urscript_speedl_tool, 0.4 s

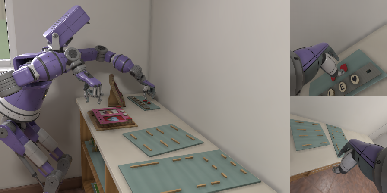R -223 409 1270, 0 100 0, 93 0 -37, 27, tips 15 18 125, 15 76 126, 6 43 74, -10 40 66. L 53 601 1988, 0 100 0, -93 0 -37, 23, tips 15 -21 124, 15 -73 125, 6 -44 74, -10 -40 66. Base. Camera 661, 1 29 96, 100 -4 0

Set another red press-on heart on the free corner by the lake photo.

speedl(in_tool([0.000, 0.000, 0.000, 0.00, 0.00, 0.00]), a=5) # right
rq_move(182) # right
set_thumb([0.000, 0.000, 0.000]) # right
set_index([0.000, 0.000, 0.000]) # right
set_middle([0.000, 0.000, 0.000]) # right
set_ring([0.000, 0.000, 0.000]) # right
speedl(in_tool([0.000, 0.000, 0.079, 0.00, 0.00, -0.02]), a=5) # left
rq_move(195) # left
set_thumb([0.000, 0.000, 0.000]) # left
set_index([0.000, 0.000, 0.000]) # left
set_middle([0.000, 0.000, 0.000]) # left
set_ring([0.000, 0.000, 0.000]) # left
set_base([0.000, 0.000, 0.000])
